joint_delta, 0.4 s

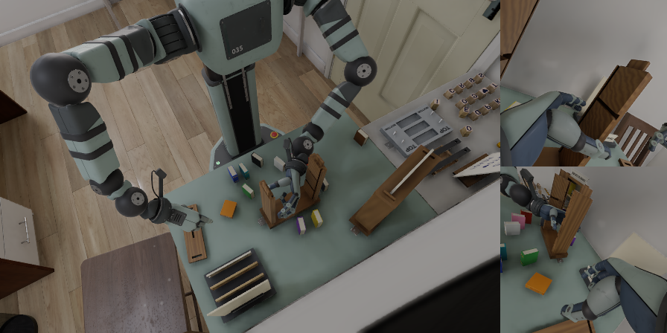R joints 134 42 -21 101 -34 -25 -59, 435 -341 136, -17 27 -95, 83 55 0, 37, tips 13 5 105, 13 73 106, 5 36 63, -8 34 55. L joints 57 16 67 83 -42 15 -34, 497 -143 129, 8 -99 -8, -100 -7 -5, 76, tips 13 5 105, 20 -83 105, 5 -84 105, -8 -34 55. Torso joints 766. Base. Camera 744 -269 891, -44 14 -89, 47 88 -9

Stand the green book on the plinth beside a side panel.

R471479573658539698531501t500500500i500501500m500500500r500500499 L490556475629429590378501t500500500i499500500m499500500r500500500 B500500500
